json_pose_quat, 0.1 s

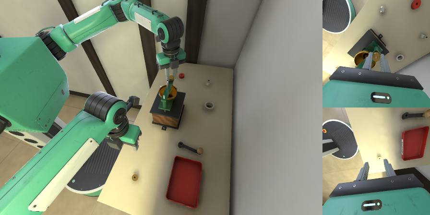R 531 -190 1002, 0 0 -100, 97 -23 0, 45. L 669 135 1022, 0 -1 -100, 92 40 -1, 22. Base. Camera 688 -379 1474, -9 60 -80, 100 7 -6
{"right": {"position": [0.531, -0.190, 1.002], "rotation": [0.002, -0.785, -0.619, -0.001], "gripper": 0.045}, "left": {"position": [0.669, 0.135, 1.022], "rotation": [0.001, 0.548, 0.837, -0.004], "gripper": 0.022}, "base": [0.000, 0.000, 0.000]}

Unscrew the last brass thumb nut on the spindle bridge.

{"right": {"rotation": [0.002, -0.785, -0.620, -0.001]}, "left": {"position": [0.671, 0.135, 1.023], "rotation": [-0.005, 0.308, 0.951, -0.004], "gripper": 0.000}}
